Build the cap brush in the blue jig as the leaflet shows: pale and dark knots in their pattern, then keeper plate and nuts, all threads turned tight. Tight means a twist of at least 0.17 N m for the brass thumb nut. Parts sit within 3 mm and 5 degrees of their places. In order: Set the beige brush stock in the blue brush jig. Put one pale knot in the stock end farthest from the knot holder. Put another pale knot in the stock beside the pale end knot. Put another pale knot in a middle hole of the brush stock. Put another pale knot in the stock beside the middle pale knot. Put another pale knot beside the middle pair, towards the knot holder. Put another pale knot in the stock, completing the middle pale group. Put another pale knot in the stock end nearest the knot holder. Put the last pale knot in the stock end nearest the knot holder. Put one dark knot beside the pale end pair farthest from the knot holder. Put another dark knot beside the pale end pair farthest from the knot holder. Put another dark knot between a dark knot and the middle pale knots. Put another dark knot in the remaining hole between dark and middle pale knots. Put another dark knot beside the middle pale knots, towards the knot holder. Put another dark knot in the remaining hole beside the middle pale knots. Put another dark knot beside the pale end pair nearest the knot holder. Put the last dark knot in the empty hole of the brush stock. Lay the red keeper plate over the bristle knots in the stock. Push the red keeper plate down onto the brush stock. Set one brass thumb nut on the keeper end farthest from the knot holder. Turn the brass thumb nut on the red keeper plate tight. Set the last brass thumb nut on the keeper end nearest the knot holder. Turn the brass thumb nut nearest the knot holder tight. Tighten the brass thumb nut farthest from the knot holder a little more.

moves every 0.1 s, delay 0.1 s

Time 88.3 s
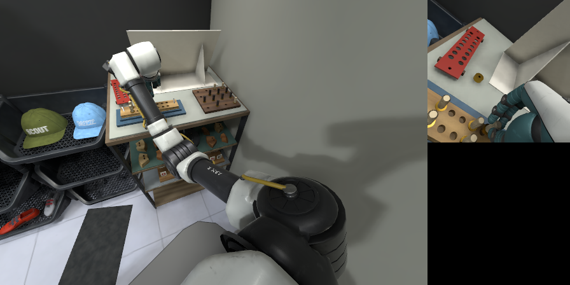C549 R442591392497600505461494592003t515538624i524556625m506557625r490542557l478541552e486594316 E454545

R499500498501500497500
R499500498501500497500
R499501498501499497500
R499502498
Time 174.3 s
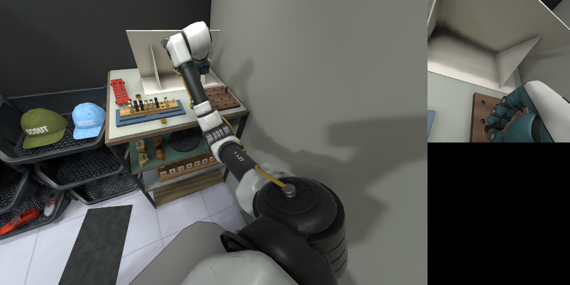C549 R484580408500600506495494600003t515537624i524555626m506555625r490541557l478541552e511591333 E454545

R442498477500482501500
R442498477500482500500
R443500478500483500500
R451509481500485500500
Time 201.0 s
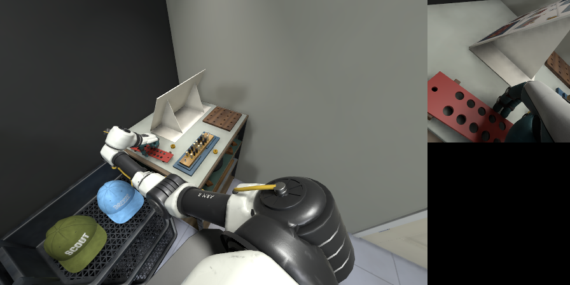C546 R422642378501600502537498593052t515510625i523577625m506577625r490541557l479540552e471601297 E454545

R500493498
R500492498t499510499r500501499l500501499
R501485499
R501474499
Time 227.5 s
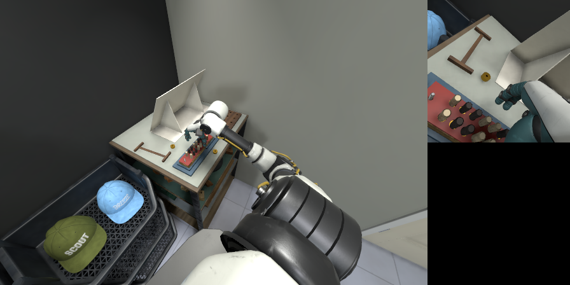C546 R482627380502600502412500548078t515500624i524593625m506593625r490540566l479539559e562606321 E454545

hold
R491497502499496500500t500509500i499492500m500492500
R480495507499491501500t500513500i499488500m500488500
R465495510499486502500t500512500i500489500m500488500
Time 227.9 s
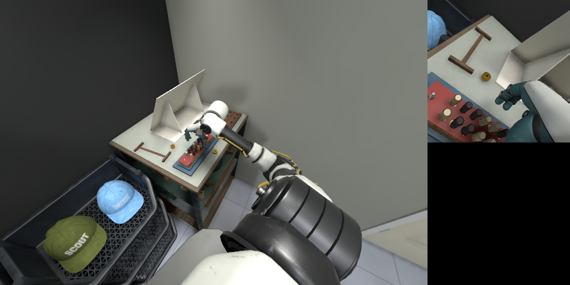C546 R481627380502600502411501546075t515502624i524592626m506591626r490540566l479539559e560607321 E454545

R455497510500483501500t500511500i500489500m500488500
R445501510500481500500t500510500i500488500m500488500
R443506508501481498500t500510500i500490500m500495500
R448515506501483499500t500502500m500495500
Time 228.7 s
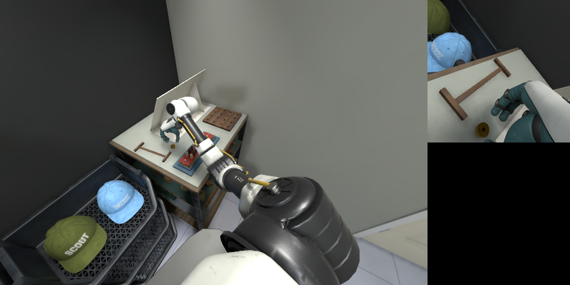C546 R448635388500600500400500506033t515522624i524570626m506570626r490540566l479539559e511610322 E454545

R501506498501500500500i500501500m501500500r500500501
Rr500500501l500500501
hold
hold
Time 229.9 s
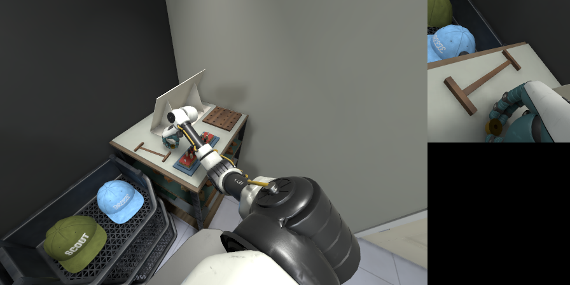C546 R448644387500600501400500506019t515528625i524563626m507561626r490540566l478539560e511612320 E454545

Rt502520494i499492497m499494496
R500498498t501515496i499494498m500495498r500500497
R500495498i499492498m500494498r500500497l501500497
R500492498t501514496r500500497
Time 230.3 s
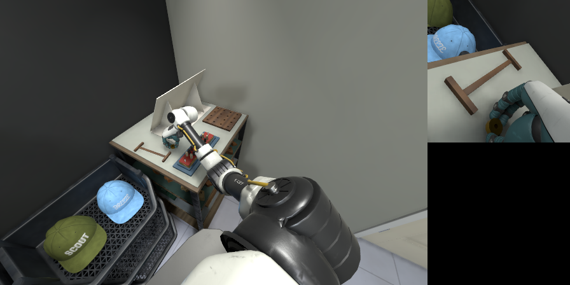C546 R448644387500600501400500506017t515531624i524563625m506562625r490540563l479539557e511612320 E454545

R500489498t501515496r500500497
R500485498m500493497r500500497l500500498
R500476498t501516495i498491497l500500498
R501467497r500501497l500500498
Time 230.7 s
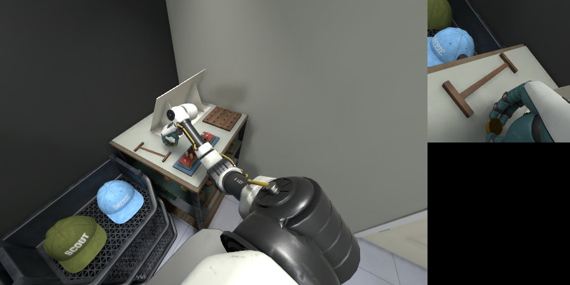C546 R448638387500600501400500506017t515531624i524563626m507562625r490540559l479539554e511611321 E454545

R506458492501498502500t502516495l500501498
R513457484502495503500
R523467470503491504500t502517494i499490497m499492497r499501499
R530479457502487504500t502519493m499491496l500501499
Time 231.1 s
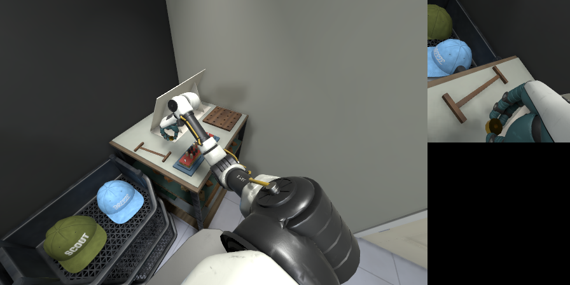C546 R453622382497600504400496500016t515531624i524563626m506562625r490541557l479540552e518611324 E454545

R533489448500485502500t502520493i498489496r500501499
R532495446498485500500r500502499l500501499
R531504451497486496500
R529512460497489494500
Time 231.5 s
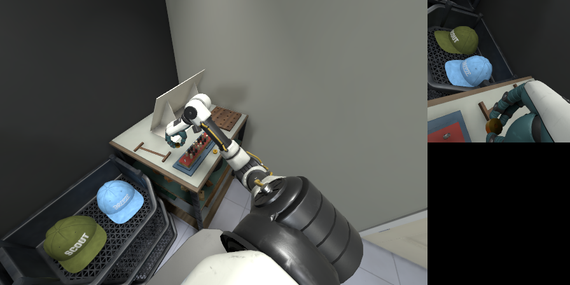C546 R465620363496600503402496481016t515531624i524563625m506561625r490543556l478541551e542612322 E454545

R520520475498493495500
R509523488
R501517497
hold
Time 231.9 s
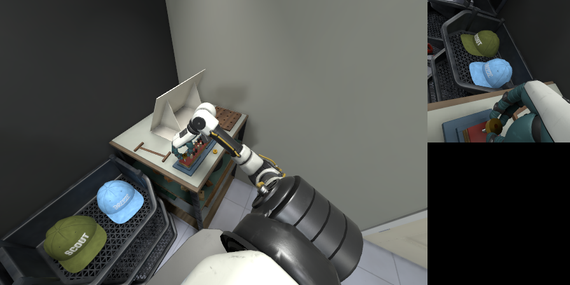C546 R471627357500600501403500475016t515531624i524563625m506561625r490543556l478542551e549613319 E454545

hold
R500500498
hold
R499501499
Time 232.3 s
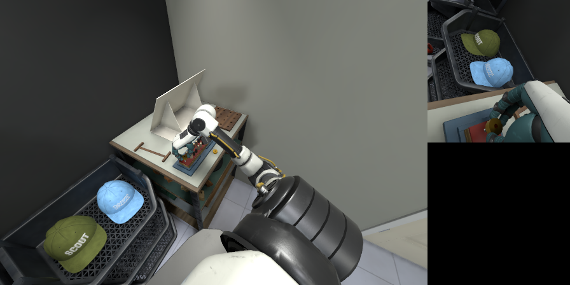C546 R471628357500600501403500475016t515531624i524563625m506561625r490543556l478542551e549613319 E454545

R498501500
R497502500
R498503500
R499503499
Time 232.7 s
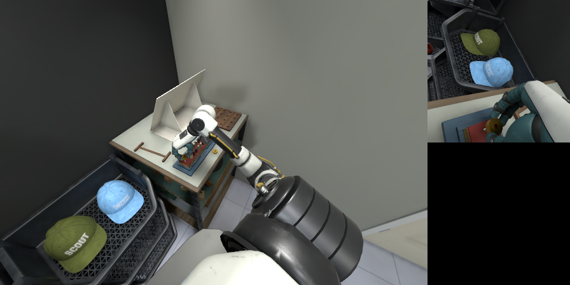C546 R470629357500600501403500475016t515531624i524563625m506561625r490543556l478542551e548614319 E454545

R500502498
R500502498
R499503498
R499505498
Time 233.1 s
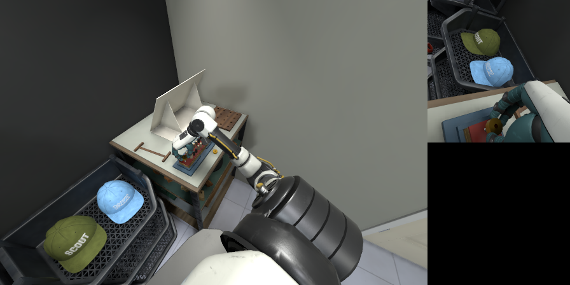C546 R470630358500600501403500475016t515531624i524563625m506561625r490543556l478542551e548614318 E454545

R500505498
R500504498
R500504498
R499504498
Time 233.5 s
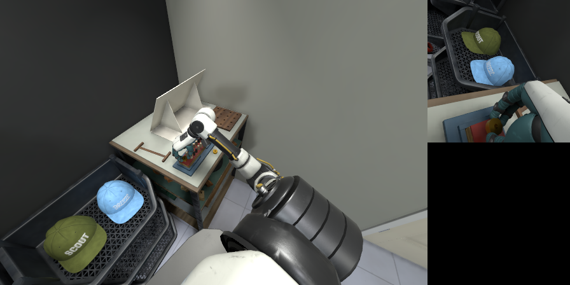C546 R470632357500600501403500475016t515531624i524563625m506561625r490543556l478542551e548615317 E454545

R500504499
hold
hold
hold
R500501498500523499500t501520493i498487496
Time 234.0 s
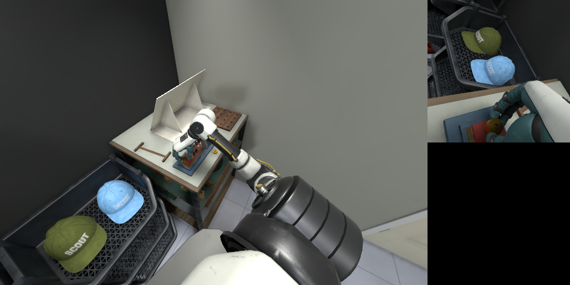C546 R470633358500600501403500475016t515531624i524563625m506561625r490543556l478542551e548616317 E454545

R500501498500545500500t501521493
R500500497501555501500
R500500498501553501500
R499500498500551500500
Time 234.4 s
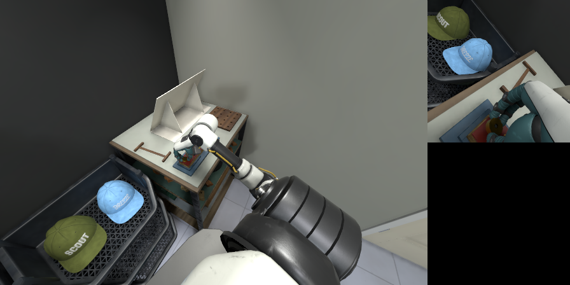C546 R470633358500600501405500530016t514531624i524563625m506562625r490543556l478542551e546625304 E454545

R499500498500550500500
R499500497500544499500t503522492m500490496
R499500497501529499500
hold
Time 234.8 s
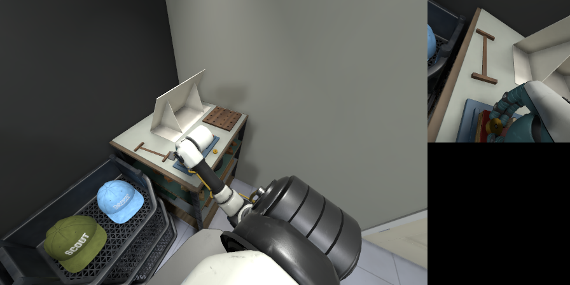C546 R470633357500600500441500581016t513531624i524562625m506562625r490543556l478542551e523633287 E454545

hold
hold
Rt504521493m499491496
R499500498500496500500t502510497i499494498m500495498
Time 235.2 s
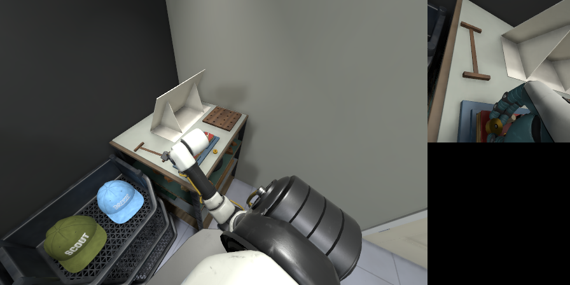C546 R470633357500600501445499583016t514531624i524562625m506562625r490543556l478542551e521633286 E454545

R499500498500490500500t500499500i500501500m500501500
R500500499500476500500t500498500i500503500m500502500
R499500498500463500500t499496500i500504500m500505500
R500500498500454499500t499497500i500504500m500505500
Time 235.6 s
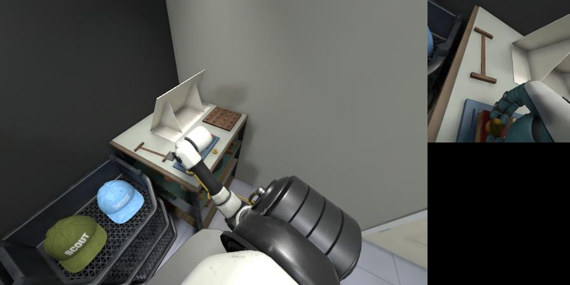C546 R471633358500600501423500564021t514528624i524565626m506564625r490543556l478542551e534630295 E454545

R499500498500450500500
R499500498499448500500t500499500r500499502l500499501
R499499498499445500500t501499500r500498506l501498505
R498498499499454501500r500499504l500499504
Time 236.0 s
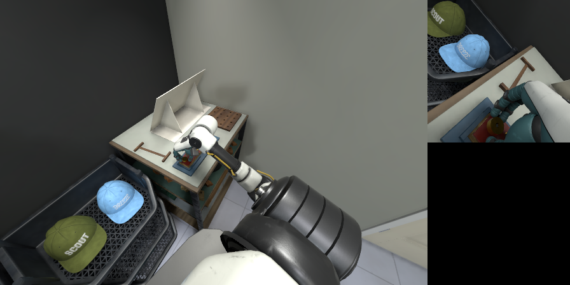C546 R470633357502600501400502499027t514526624i524568626m506568625r490542558l478540552e549618313 E454545

R498497499500473502500t501499500r500499503l500499503
R499498498500490501500r500498504l500500502
hold
hold
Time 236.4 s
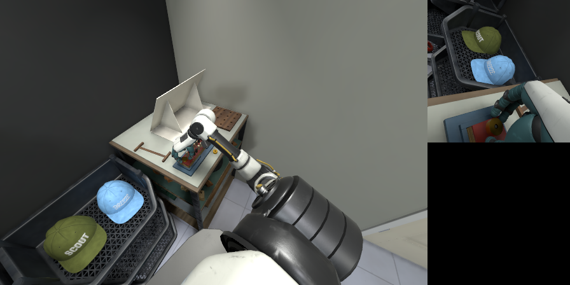C546 R470633357500600501403500475028t514525624i524568626m506568625r490539563l478540556e548616317 E454545

Rr500500502l500500502
hold
R499500499r500501501
Rr500501501l501500501
R499500498l501500501
hold
Rl500499501
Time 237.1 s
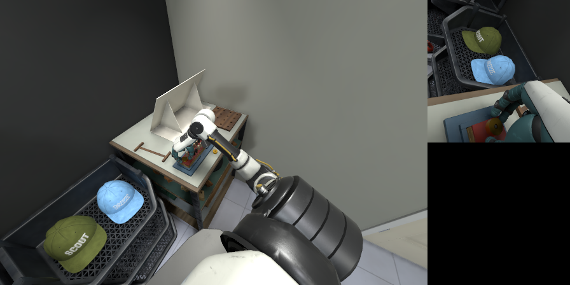C546 R470633357500600501403500475028t514525624i524568626m506568625r490540566l479539559e547616317 E454545

hold
Rt501504500i500495500m500496500
R500500498500501500500i500494500m500495500
Rt500504500i500494500
Rt500504500i500494500m500495500
R501499499500503500500t500502499i500497499m500499499
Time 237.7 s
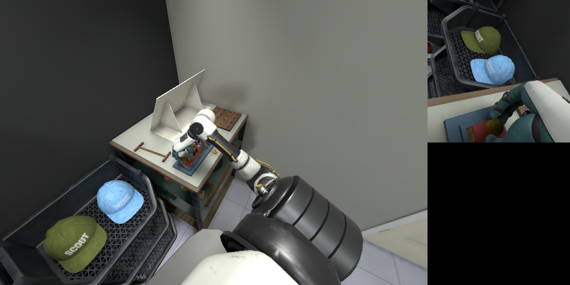C546 R470633357500600501403500476020t515529624i524563626m506564625r490540566l478539559e548616317 E454545

R501500499500521500500t501510497i499494498m500495498r500500498l500501499
R501500498500542500500t502519494i498491496m499492496r500500497l501500497
R500499497501553500500t502519494i498489496m499491496l501501497
R499499497501553500500r500500497
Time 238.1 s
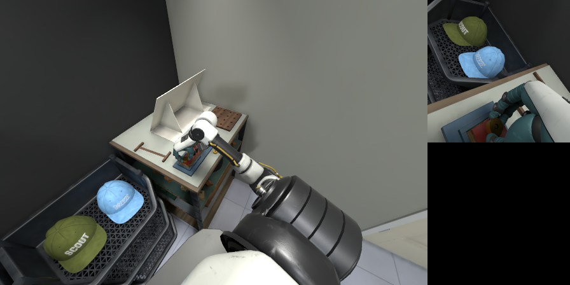C546 R471633357500600500400500503017t515531624i525562626m506562625r490540565l479539558e551618313 E454545

R498499498501550500500t503519494i497488496m500491496r500500497l501501498
R498499498501549500500l500500498
R499499498501545500500t504520493i497487495m500490496r500500497l500500498
R499499498500531499500l500500498
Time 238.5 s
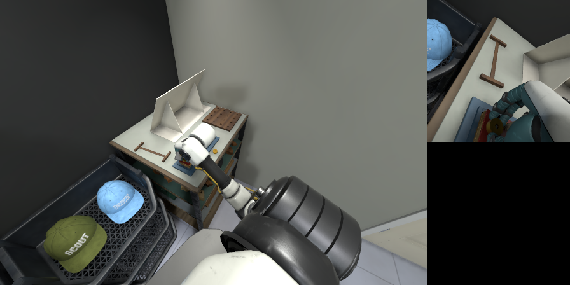C546 R471633357500600500431499572015t514532624i524562625m506562624r490540561l479540555e527632289 E454545

R499499498r500501497l500501498
R499499499501502499500
Ri497487496r500501498l500501498
R499499498
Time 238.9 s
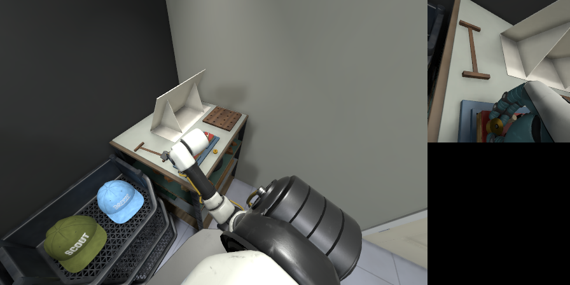C546 R471633357500600500446500584015t515531624i524561625m506561624r490541558l479541553e521633285 E454545

Rt503517495i498490497m500493498
R499499498500496500500t501506498i499496498m500497499l500500501
R499499498500491500500t500499500i500501500m500501500r500500501
R499499499500477500500t500497500i500503500m500503500
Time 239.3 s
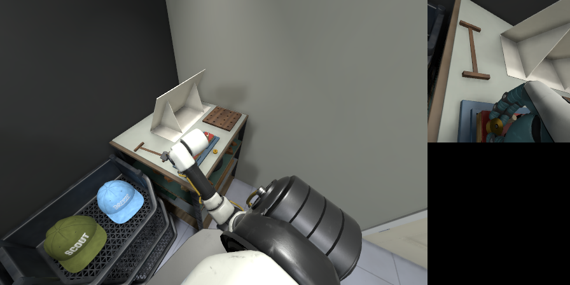C546 R471633357500600501443500582017t515531624i524562625m506562625r491541557l478541552e523633287 E454545

R499499499500463500500t500497500i500503500m500503500
R500500498500454500500
R500500498500451500500
R499500498499449500500t499500500i500501500
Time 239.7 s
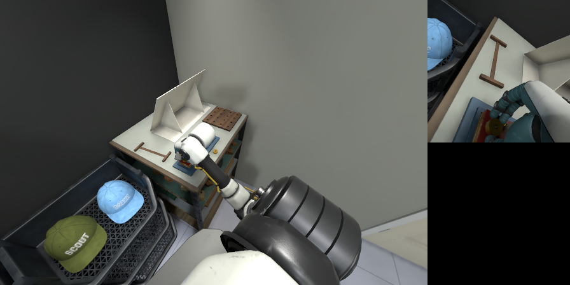C546 R470633358501600501411500545023t515527624i524566625m505565625r491541558l478541553e545625304 E454545

R499499498499447500500i500501500m500501500r500499503l501498503
R499499498499451500500
R499499498500469501500m501502500r500498503l500499504
Rr500500502l500500504
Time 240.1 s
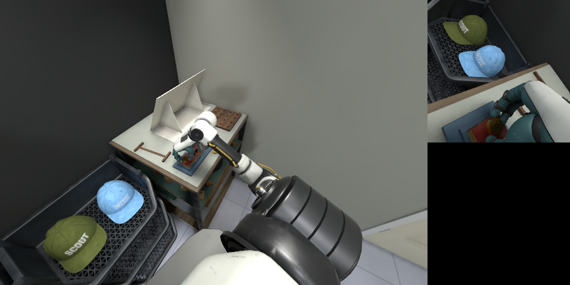C546 R470633357501600501402501480024t514527624i524567625m506565625r491540561l479539555e548616316 E454545

Rt501500500r500500502
Rr500500502
Rt500502500i499497500m500498500r499500504l500500501
Rt500504500i499494500m500496500
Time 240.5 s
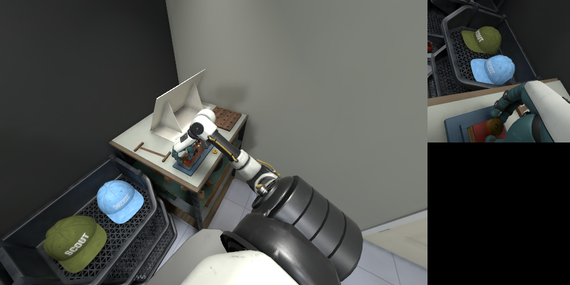C546 R470633357500600501403500476025t515527624i524567625m506567625r491540563l479539559e548616317 E454545

R500500499m500496500
Rt500499500i500494500m500496500
R500500498500501500500i500500499m500495500
R500500498500517500500t500505499i500496498m500498499r500501499
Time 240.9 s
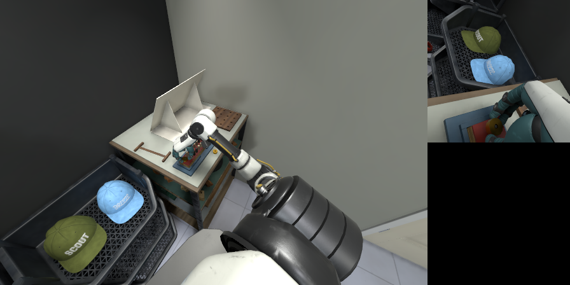C546 R470633357500600501403500476020t515527624i524563626m506562625r490540566l478539559e548616317 E454545

R501500498500539500500t501515496i499492497m499495497r500501498l501500498
R501500498500551500500t502523493i498488496m499491495r500500497
R500499497500553501500t503522493i498487496m499489495r500500497l501500497
R499499498501551500500t503520493r500500497
